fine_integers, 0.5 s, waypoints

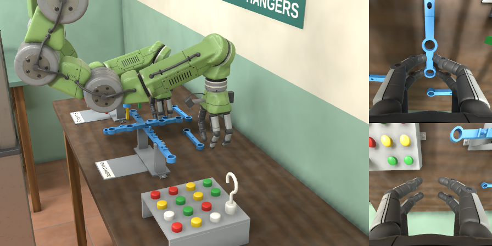R 445 -264 994, -1 0 -100, -1 100 0, 31, tips 19 -23 147, 18 24 147, -18 24 146, -18 -24 146. L 462 232 853, 1 0 -100, -4 100 0, 6, tips 19 9 145, 18 -13 145, -18 -19 145, -18 17 145. Base. Camera -82 -1333 1584, 34 84 -41, 93 -38 0
44481,-26414,99405,151,-31352,45,3118,1864,-2338,14660,1842,2379,14668,-1842,2391,14648,-1842,-2371,14645,46155,23169,85347,-556,31322,34,644,1899,932,14496,1842,-1312,14530,-1842,-1872,14496,-1842,1659,14468,0,0,0

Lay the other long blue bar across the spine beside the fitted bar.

44447,-26441,99411,149,-31356,42,3167,1863,-2397,14698,1842,2412,14676,-1842,2353,14653,-1842,-2402,14653,45545,19287,96158,-563,31341,-6,0,1876,-2758,11569,1842,3979,9538,-1842,3506,10110,-1842,-3442,10270,1,5,3
